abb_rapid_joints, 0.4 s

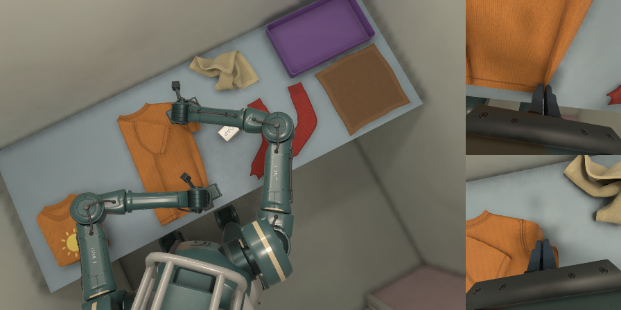R joints 86 36 -102 88 68 -69 57, 568 -190 860, 31 -7 -95, 1 -100 8, 2. L joints 82 -7 -107 105 -105 71 -65, 250 -123 831, 0 -11 -99, -1 -99 11, 5. Torso joints 382. Base. Camera 199 -188 2061, 12 -6 -99, -45 -89 0
T_ROB_R: MoveAbsJ [85.8,35.7,-102.0,88.0,68.5,-68.7,57.4], vmax, fine, tool0;
T_ROB_R: g_MoveTo 2.5;
T_ROB_L: MoveAbsJ [82.1,-6.8,-106.7,104.9,-104.6,71.4,-65.3], vmax, fine, tool0;
T_ROB_L: g_MoveTo 4.7;
Set_torso [382.1];
Set_base [0.0,0.0,0.0];

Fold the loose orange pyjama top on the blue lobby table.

T_ROB_R: MoveAbsJ [91.0,27.8,-103.4,87.0,70.4,-76.1,61.8], vmax, fine, tool0;
T_ROB_R: g_MoveTo 3.4;
T_ROB_L: MoveAbsJ [83.1,-0.4,-104.9,112.4,-107.6,67.9,-63.8], vmax, fine, tool0;
T_ROB_L: g_MoveTo 4.6;
Set_torso [376.2];
Set_base [-0.1,0.0,0.0];
